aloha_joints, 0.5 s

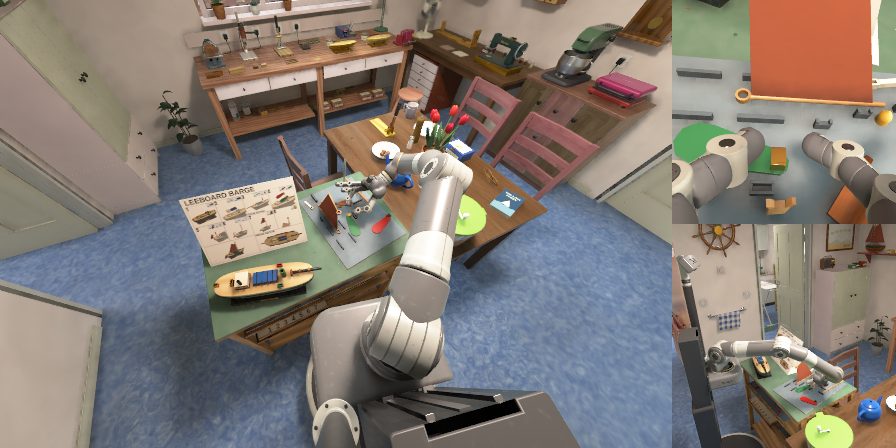R joints 37 75 26 61 -14 100 -81, 635 -62 83, -22 79 -57, 94 32 8, 29, tips 0 -27 176, 30 124 158, 0 25 178, -30 117 164. Torso joints 831. Camera 11 142 869, 56 -11 -82, -20 -98 0
[0.647, 1.302, 0.448, 1.070, -0.246, 1.750, -1.412, 0.19, 0.000, -0.027, 0.176, 0.030, 0.124, 0.158, 0.000, 0.025, 0.178, -0.030, 0.117, 0.164, 0.831]

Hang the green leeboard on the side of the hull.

[0.636, 1.351, 0.443, 1.031, -0.248, 1.737, -1.420, 0.19, 0.000, -0.027, 0.176, 0.030, 0.125, 0.157, 0.000, 0.025, 0.178, -0.030, 0.124, 0.157, 0.831]
